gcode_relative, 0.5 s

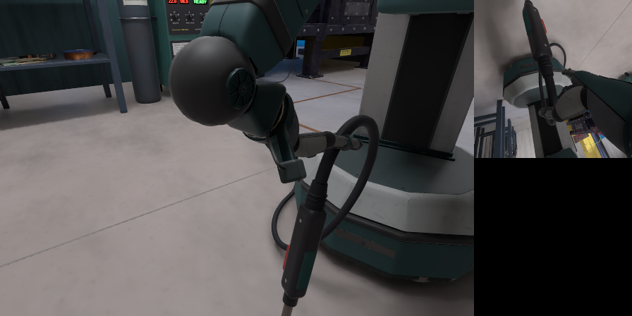R 487 -42 448, -77 62 -10, -36 -57 -74, 54, tips 22 28 126, 27 144 97, 5 49 115. Base. Camera 862 46 610, -72 -53 -45, -59 81 -2

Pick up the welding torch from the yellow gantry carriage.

G91 G1 X0.9 Y0.5 Z-0.9 A0.0 B0.0 C0.0 S38.6
